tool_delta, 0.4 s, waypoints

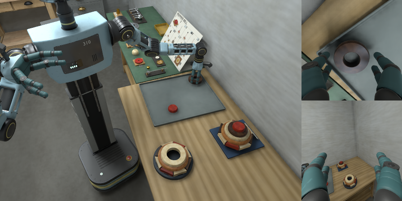R -296 377 475, 99 7 -13, -14 11 -98, 112, tips 19 -66 131, 19 66 131, -19 66 131, -19 -66 131. L 294 942 1125, 0 100 0, -30 0 -95, 101, tips 18 59 131, 19 -59 131, -19 -58 131, -19 59 131. Base. Camera 984, -1 72 69, 100 2 0

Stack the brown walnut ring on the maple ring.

R500500500500500500500 L500500516500500499492t500496500i500504500m500505500r500495500 B500500500
